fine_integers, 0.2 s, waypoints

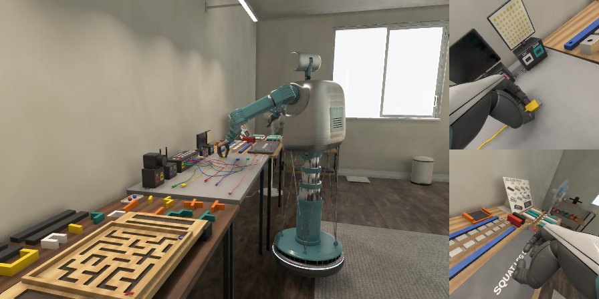R 541 -235 188, 33 27 -90, 64 -77 0, 9, tips 18 30 106, 18 64 108, 6 43 74. L 568 238 15, 5 -13 -99, -88 -48 2, 10, tips 15 -33 124, 21 -61 125, 5 -55 124. Base. Camera -925 1715 436, 70 -69 -18, -71 -71 0
54098,-23502,18813,-27529,-10052,-6171,902,1762,2986,10615,1753,6428,10808,625,4349,7428,56827,23842,1485,26197,-15589,1678,1022,1532,-3257,12387,2118,-6077,12514,479,-5482,12402,0,0,0

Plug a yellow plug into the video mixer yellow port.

54178,-23497,18777,-27529,-10052,-6166,966,1769,2964,10618,1744,6496,10818,619,4341,7372,56656,23814,2762,26185,-15572,1656,0,1679,-5213,11732,2022,-4750,12062,475,-4781,12199,-13,22,-8
